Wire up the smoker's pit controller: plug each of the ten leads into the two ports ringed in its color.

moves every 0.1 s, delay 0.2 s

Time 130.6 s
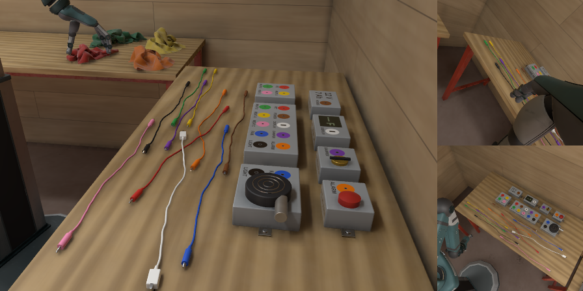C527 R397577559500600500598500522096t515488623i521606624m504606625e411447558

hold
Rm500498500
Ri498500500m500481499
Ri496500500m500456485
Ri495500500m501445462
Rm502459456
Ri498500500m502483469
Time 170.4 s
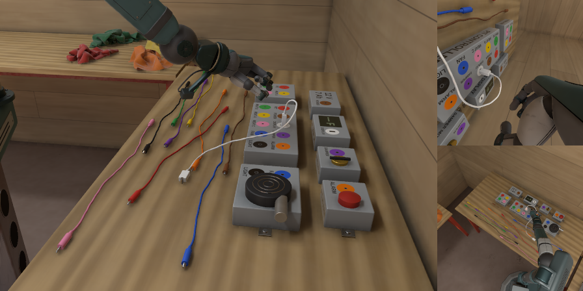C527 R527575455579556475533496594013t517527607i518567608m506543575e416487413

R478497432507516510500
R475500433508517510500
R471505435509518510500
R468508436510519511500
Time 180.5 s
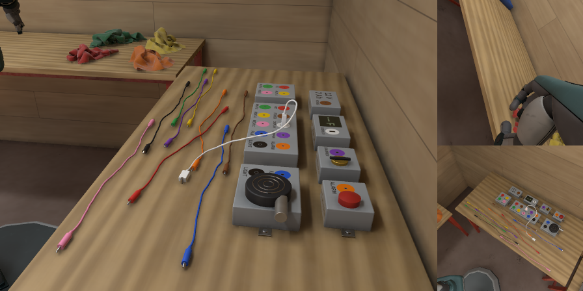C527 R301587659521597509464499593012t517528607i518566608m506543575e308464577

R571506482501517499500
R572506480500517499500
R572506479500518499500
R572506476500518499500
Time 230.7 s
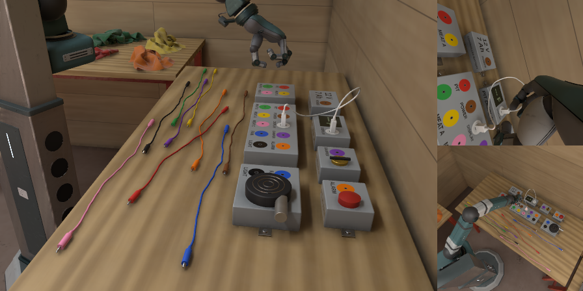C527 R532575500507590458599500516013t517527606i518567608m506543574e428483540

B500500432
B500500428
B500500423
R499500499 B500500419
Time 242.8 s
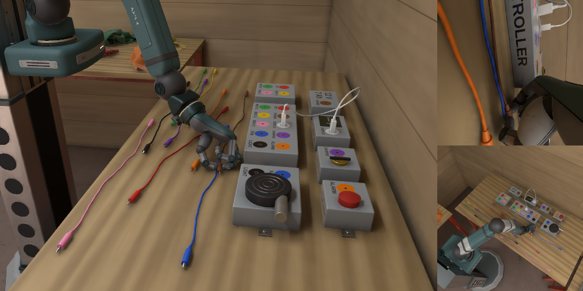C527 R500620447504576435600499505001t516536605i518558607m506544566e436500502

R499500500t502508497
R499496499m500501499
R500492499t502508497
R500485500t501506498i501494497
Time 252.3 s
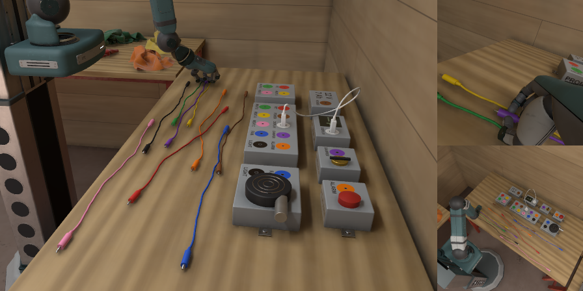C527 R487620607505590544600499490001t518536606i518558608m506545564e438489575

hold
R500501499i499503501m500500501
R500503499i499504501m500499505
R500504500i499502501m500499510
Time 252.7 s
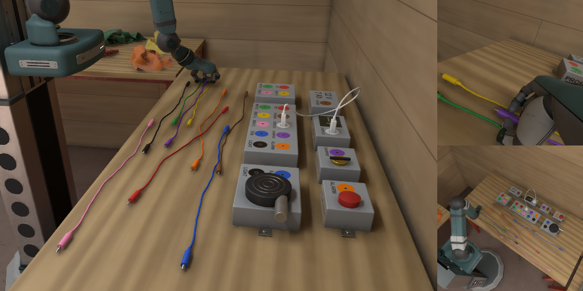C527 R487621607505590544600499490004t518533606i519559607m506545564e438489575

Rt500503499i500499500m500499508
Rt500501500i499502502m500500505
Rt500503499i500499501m500500501
R499503499501501501500t500506498i500496500m500500497
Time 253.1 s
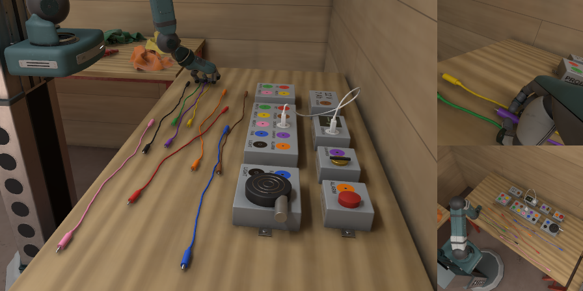C527 R487621607505590544600499490003t518533606i519559606m506543572e438489575

R499503499505504500500t501508496i501494498
R498504500510508498500t501508497m500500497
R497504500515511497500i501494498m500500497
R498504500519513496500m500500497
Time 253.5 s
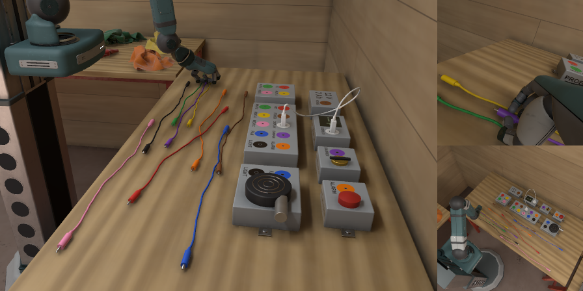C527 R488621607506589546599499488000t518535605i519558606m506543571e439490575

R498504500518512496500m500500497
R498504499515509497500m500500497
R499503499509506499500
R499500500t500508496i501493497m500500497
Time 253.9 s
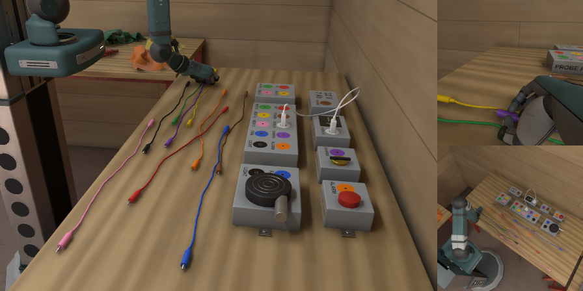C527 R488620607520575563596498472000t518536606i519558607m506543567e443496577

R499496500
R499491500
R500484500i501492496m500501499
R500481500
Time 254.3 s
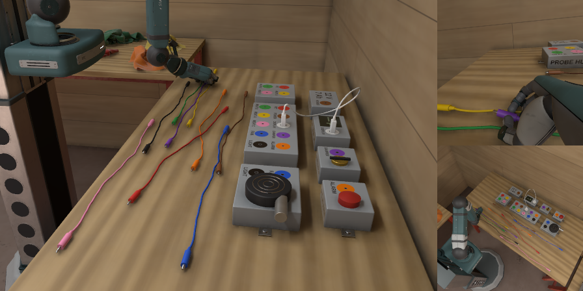C527 R488620607524570568594500467000t518536606i519558607m507544564e444497577

R500487500
R500495500
Rt501506497i501494497
Rt501504498i501496498
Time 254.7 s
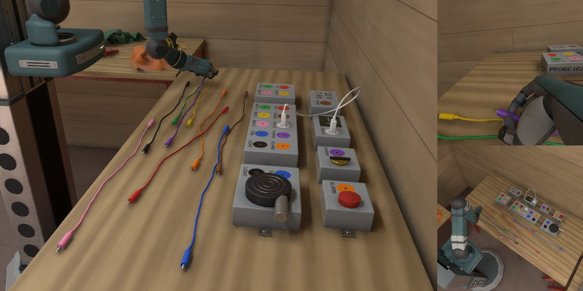C527 R488613607524570568594500467000t518537606i518558607m506544563e440491576

Rt500503499i500497499
hold
hold
R501489497i501496498
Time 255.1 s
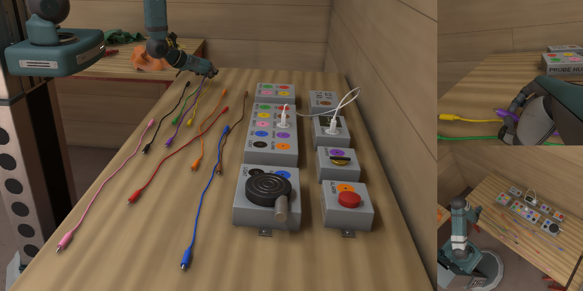C527 R488613607524570568594500467000t518536606i518558608m506544563e440491576

R503477493499501499500
R505464488498502499500t501504498
R507456484498502499500
R510450475497504498500
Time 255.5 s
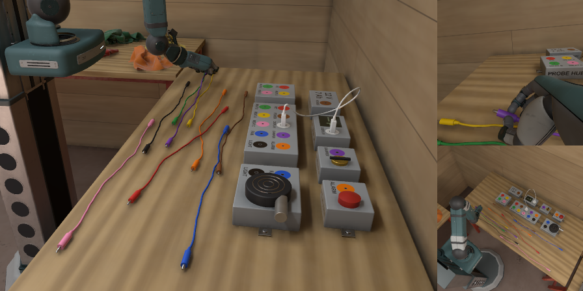C527 R488609606525570567594499466000t517536606i518558608m506544563e437487574

R514451466495505497500t500505498m500501500
R520463455493506497500i500495498
R524479446491507497500i501494497
R527490441490508497500t501506497
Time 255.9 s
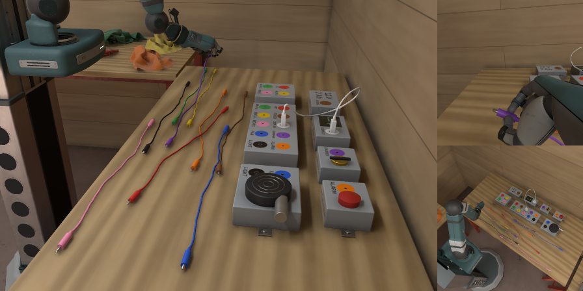C527 R493589596530572562592495461000t518536606i519558608m506545563e423471563

R528495438490508497500t501507496i501493496
R527498437490508497500t501508496
R527499436490508497500i502492495
R528499436489507498500
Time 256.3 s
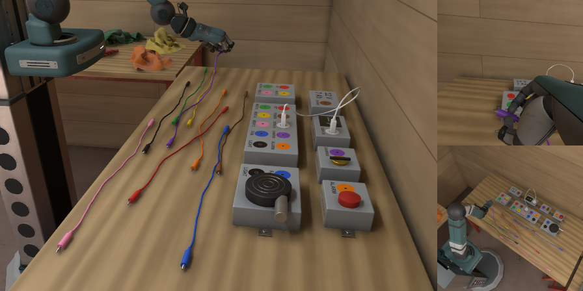C527 R504583572539578549587485453000t518536606i518558608m506545563e420468553

R528498436489506499500
R528498437488506499500
R528498437487504499500
R528497437483501500500
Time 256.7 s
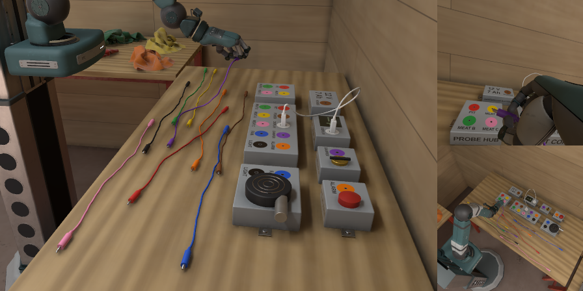C527 R516582547546583532582476448000t518536606i519558608m506545563e424471544

R529495438479498501500
R529494440475495502500
R529494443472493503500
R529494445470491504500
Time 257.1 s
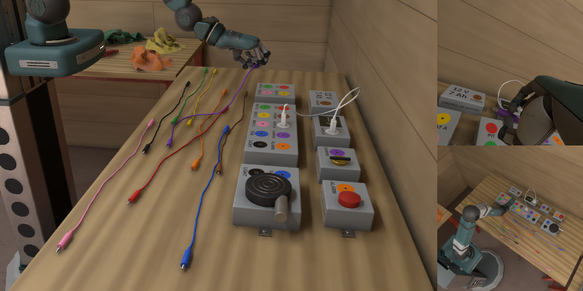C527 R528581521546588511581464454000t518536606i519558608m506545563e429475536

R529494445469491505500
R529494447470491506500
R529495449470491506500
R528495451470491506500
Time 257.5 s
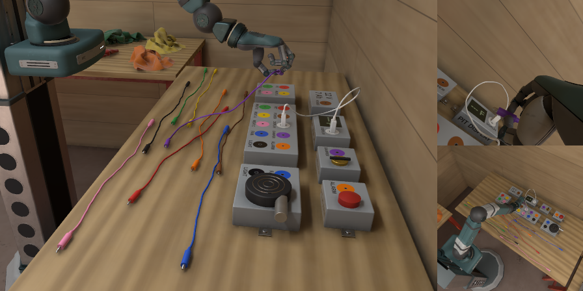C527 R540578497541589479587455481000t518536606i519558608m506545563e434481529

R528496452470491507500
R529497453471491508500
R529501454471492508500
R528512456472492508500
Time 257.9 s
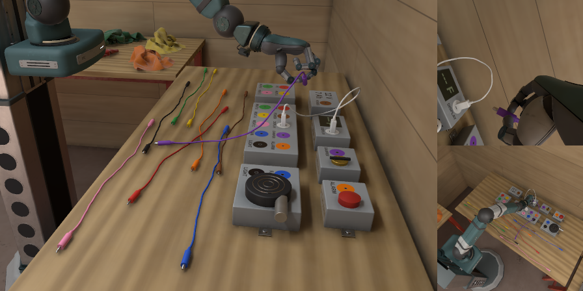C527 R552575475538577448592462511000t518536606i519558608m506545563e440490522

R526526460473493507500
R519538471480495505500
R512543483487497503500
R507536492492498502500
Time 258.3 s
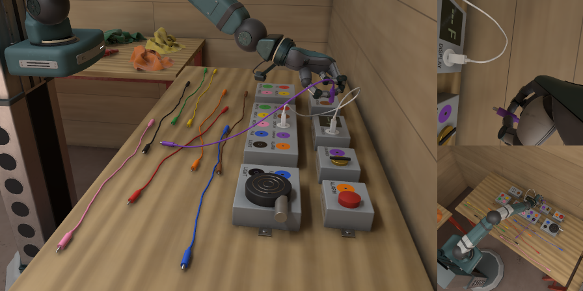C527 R564579455537555425593482533000t518537606i519558608m506545563e448508515

R505527495495499501500
R503514498
R501505500
R500500501500500500500
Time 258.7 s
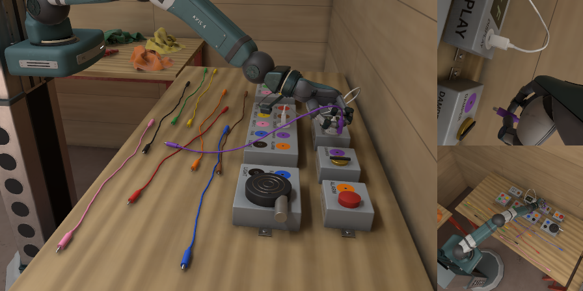C527 R568593449538546420592491538000t518537606i519558608m506545563e452524511

hold
R500501501499500500500
R500505501496499501500
R500511501493498502500
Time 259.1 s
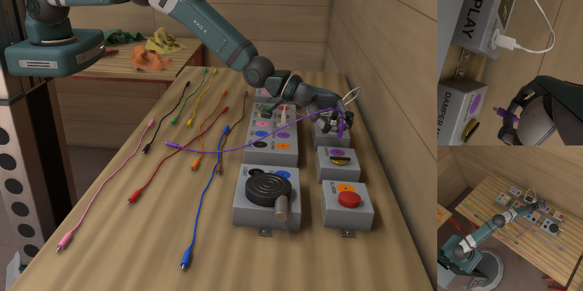C527 R568594449538546420592491538000t518537606i519558608m506545563e453525511

R500514500493497502500
R500514500494498501500
R499511501496499501500
R500507501
